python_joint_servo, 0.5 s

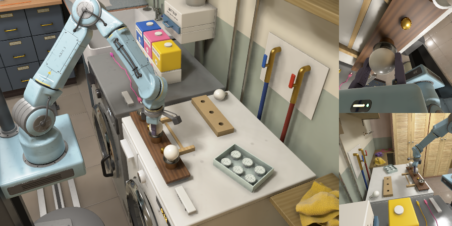R joints -21 39 -59 120 31 56 137, 450 -156 98, -1 0 -100, -60 -80 0, 52. Torso joints 522. Base. Camera 134 -1005 883, 32 72 -61, 91 -41 0
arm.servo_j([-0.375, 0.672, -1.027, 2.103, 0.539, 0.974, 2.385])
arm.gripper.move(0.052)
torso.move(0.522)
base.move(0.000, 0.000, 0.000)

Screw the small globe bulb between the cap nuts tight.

arm.servo_j([-0.386, 0.678, -1.037, 2.105, 0.541, 0.973, 2.404])
arm.gripper.move(0.063)
